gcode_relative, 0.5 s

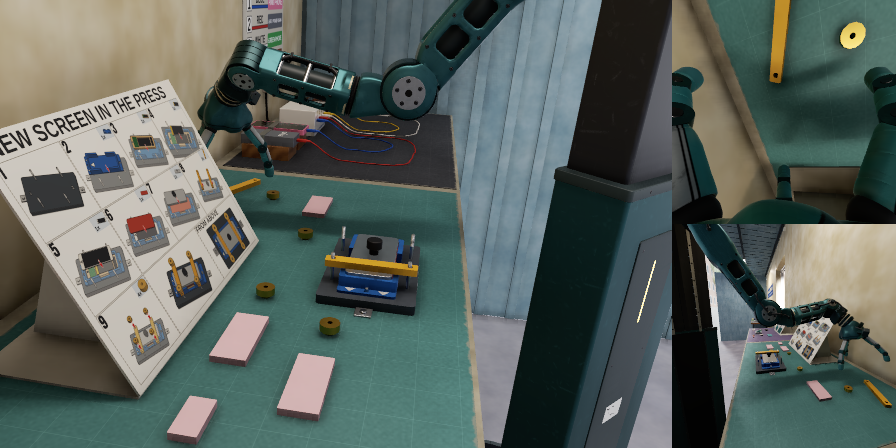R 507 339 80, 25 0 -97, -97 2 -25, 148, tips 0 -95 146, 82 47 146, -82 48 146. Base. Camera -494 811 408, 74 -56 -37, -59 -81 5

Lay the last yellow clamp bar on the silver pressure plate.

G91 G1 X29.2 Y-16.4 Z-7.3 A-0.1 B-0.1 C6.7 S147.8
M100 (base) 0.0 0.0 -0.1
